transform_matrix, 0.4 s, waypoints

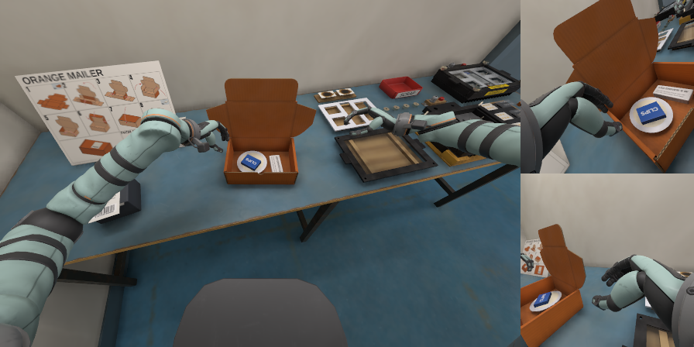R 601 -282 167, -8 84 -54, 94 24 23, 30, tips 13 18 104, 18 60 105, 3 61 106. L 553 116 141, 9 -31 -95, -94 28 -18, 29, tips 13 -19 104, 18 -60 105, 3 -60 105. Base. Head 0 46. Camera 163 -1 553, 56 0 -83, 0 -100 0
right matrix: -0.323 0.943 -0.080 0.601 0.488 0.238 0.840 -0.282 0.811 0.233 -0.537 0.167; gripper: 0.030; thumb: 0.013 0.018 0.104; index: 0.018 0.060 0.105; middle: 0.003 0.061 0.106
left matrix: -0.319 -0.944 0.087 0.553 -0.910 0.279 -0.307 0.116 0.265 -0.177 -0.948 0.141; gripper: 0.029; thumb: 0.013 -0.019 0.104; index: 0.018 -0.060 0.105; middle: 0.003 -0.060 0.105
base: 0.000 0.000 0.000
head: 0.002 0.799

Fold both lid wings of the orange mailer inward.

right matrix: -0.010 0.995 0.097 0.629 0.299 -0.090 0.950 -0.226 0.954 0.039 -0.297 0.177; index: 0.018 0.061 0.105
left matrix: -0.177 -0.982 0.065 0.568 -0.751 0.092 -0.654 0.193 0.637 -0.165 -0.753 0.156; thumb: 0.013 -0.018 0.104; index: 0.018 -0.061 0.105
base: 0.000 0.000 0.001
